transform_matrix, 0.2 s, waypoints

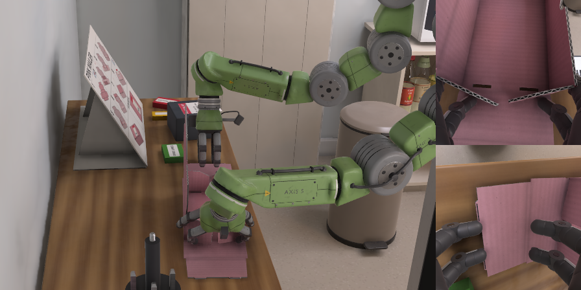R 507 -217 18, 3 37 -93, 7 93 37, 52, tips 18 -36 132, 18 32 131, -18 32 131, -18 -35 131. L 529 103 28, -1 -63 -78, -100 3 -1, 126, tips 19 76 146, 18 -80 144, -18 -50 147, -18 47 146. Base. Camera 725 1344 866, -14 -88 -45, -99 14 3
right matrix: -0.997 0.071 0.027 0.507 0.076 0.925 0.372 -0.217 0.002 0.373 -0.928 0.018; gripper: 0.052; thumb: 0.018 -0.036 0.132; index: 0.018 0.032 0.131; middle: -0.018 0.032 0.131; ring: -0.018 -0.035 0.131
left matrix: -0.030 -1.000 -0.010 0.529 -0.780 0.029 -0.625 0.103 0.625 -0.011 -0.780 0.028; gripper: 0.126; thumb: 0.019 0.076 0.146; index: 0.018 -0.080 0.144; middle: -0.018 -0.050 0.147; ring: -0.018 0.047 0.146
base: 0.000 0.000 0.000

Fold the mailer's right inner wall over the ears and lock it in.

right matrix: -0.997 0.064 0.040 0.509 0.075 0.830 0.552 -0.214 0.002 0.554 -0.833 0.035; gripper: 0.037; thumb: 0.018 -0.030 0.129; index: 0.018 0.032 0.132; middle: -0.018 0.033 0.131; ring: -0.018 -0.032 0.131
left matrix: -0.028 -0.999 -0.023 0.523 -0.777 0.036 -0.628 0.101 0.629 0.000 -0.778 0.014; thumb: 0.019 0.074 0.146; index: 0.018 -0.073 0.147; middle: -0.018 -0.045 0.148; ring: -0.018 0.048 0.147
base: 0.000 0.000 -0.001
